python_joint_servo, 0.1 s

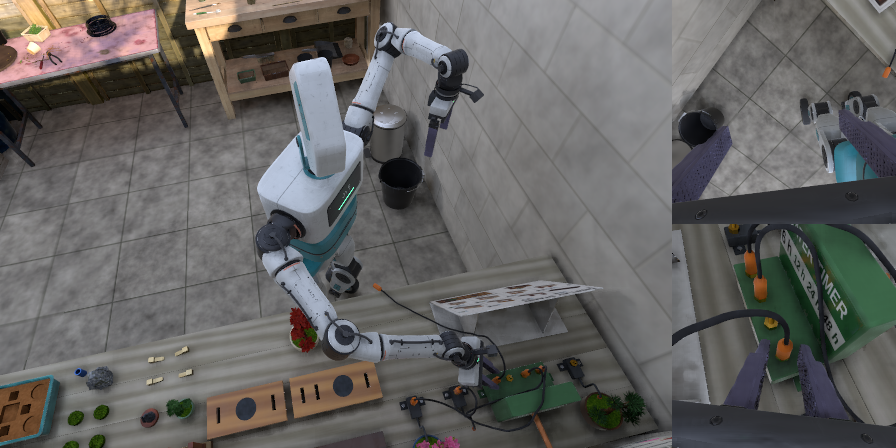R joints 78 28 -98 61 66 -37 33, 737 -187 73, 63 16 -76, 24 -97 0, 34. L joints 0 129 33 109 -41 102 -144, 309 314 441, 0 0 -100, 0 -100 0, 128. Torso joints 396. Base. Camera 495 -592 1273, -31 47 -83, 87 48 -6
right.servo_j([1.364, 0.493, -1.713, 1.065, 1.147, -0.637, 0.580])
right.gripper.move(0.034)
left.servo_j([0.007, 2.258, 0.576, 1.898, -0.718, 1.773, -2.513])
left.gripper.move(0.128)
torso.move(0.396)
base.move(0.000, 0.000, 0.000)

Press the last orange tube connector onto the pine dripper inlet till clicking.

right.servo_j([1.418, 0.583, -1.720, 1.233, 1.104, -0.699, 0.662])
